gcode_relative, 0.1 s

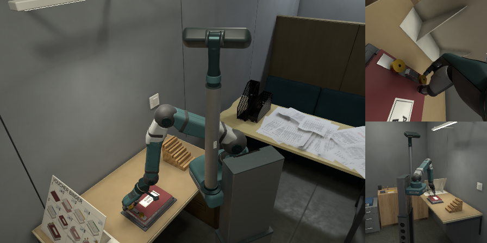R 207 503 66, 35 6 -94, -16 99 0, 18, tips 12 23 124, 16 70 125, 6 43 71. Base. Camera -771 536 1188, 79 -28 -54, -36 -93 -4

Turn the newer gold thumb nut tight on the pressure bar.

G91 G1 X0.1 Y-0.7 Z-0.2 A1.5 B-5.0 C4.2 S15.1
M100 (thumb) 1.4 3.7 0.0
